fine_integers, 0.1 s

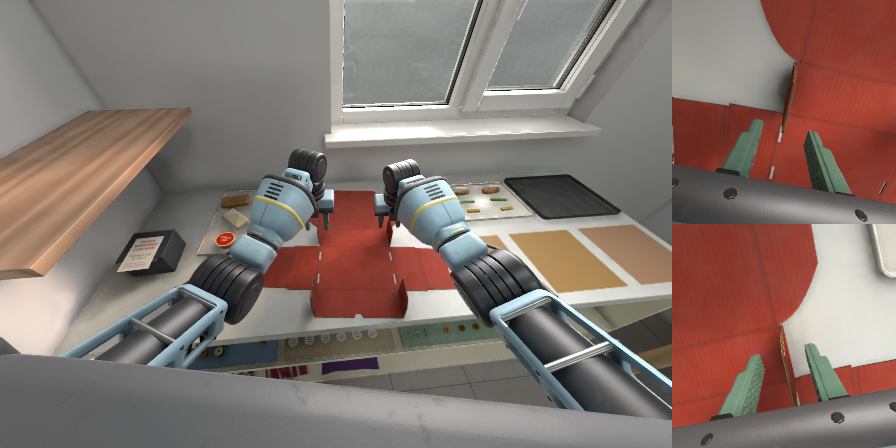R 658 -121 64, 18 -4 -98, 7 -100 6, 44. L 601 105 93, 2 -4 -100, 5 -100 4, 45. Base. Head 5 46. Camera 139 8 585, 69 6 -72, 9 -100 0
65788,-12087,6380,30783,1187,2712,4449,60053,10500,9289,31010,819,254,4490,0,0,0,860,8030

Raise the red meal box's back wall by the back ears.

65897,-12178,5480,30783,1187,2711,449,60062,10409,8288,30927,821,247,4490,-11,-11,0,846,8003
